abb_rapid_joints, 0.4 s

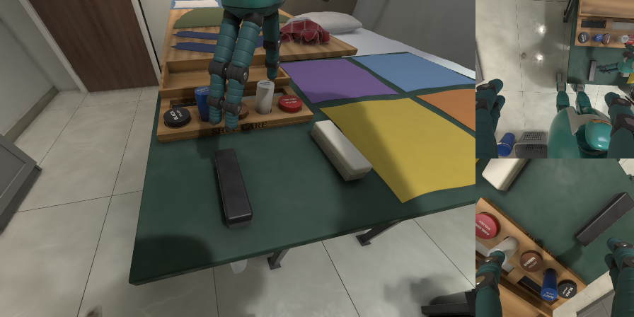R joints 92 47 -85 105 90 -77 -61, 422 -87 915, 1 0 -100, -73 68 -1, 126, tips 0 -75 146, 12 74 146, -12 74 147. L joints 114 63 -60 92 -63 116 -26, 399 182 1254, 0 0 -100, 0 -100 0, 126, tips 0 75 145, 12 -74 147, -12 -74 147. Torso joints 486. Base. Head -12 48. Camera 185 -16 1041, 65 -14 -74, -21 -98 0
T_ROB_R: MoveAbsJ [92.4,47.3,-85.0,105.2,90.2,-76.9,-60.5], vmax, fine, tool0;
T_ROB_R: g_MoveTo 126.1;
T_ROB_R: Set_thumb [0.0,-75.0,145.7];
T_ROB_R: Set_index [11.5,74.4,146.4];
T_ROB_R: Set_middle [-11.5,74.4,146.5];
T_ROB_L: MoveAbsJ [113.8,63.0,-59.9,92.1,-62.5,115.7,-26.3], vmax, fine, tool0;
T_ROB_L: g_MoveTo 126.1;
T_ROB_L: Set_thumb [0.0,75.1,145.4];
T_ROB_L: Set_index [11.5,-74.1,146.5];
T_ROB_L: Set_middle [-11.5,-74.1,146.5];
Set_torso [486.0];
Set_base [0.0,0.0,0.0];
Set_head [-12.0,48.1];

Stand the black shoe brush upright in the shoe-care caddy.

T_ROB_R: MoveAbsJ [93.0,45.6,-85.9,109.3,89.6,-76.3,-68.9], vmax, fine, tool0;
T_ROB_R: Set_thumb [0.0,-75.2,145.4];
T_ROB_R: Set_index [11.5,73.5,146.5];
T_ROB_R: Set_middle [-11.5,74.1,146.4];
T_ROB_L: MoveAbsJ [113.5,62.9,-60.0,92.0,-62.6,115.6,-26.4], vmax, fine, tool0;
